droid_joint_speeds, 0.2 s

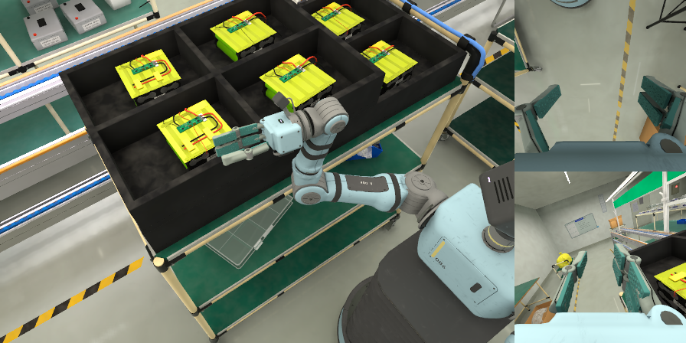R joints 99 31 97 21 -104 -160, 472 -403 1428, 98 -18 2, -16 -93 -33, 44. L joints 62 0 38 0 -100 0, 552 212 789, 0 0 -100, 0 100 0, 120. Torso joints 251. Camera 645 41 2032, -27 -50 -82, -84 54 -6

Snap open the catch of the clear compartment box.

[0.00, 0.00, 0.01, 0.00, 0.00, 0.00, 0.63, -0.01, 0.00, 0.01, 0.00, 0.00, 0.00, 0.00, -0.093]
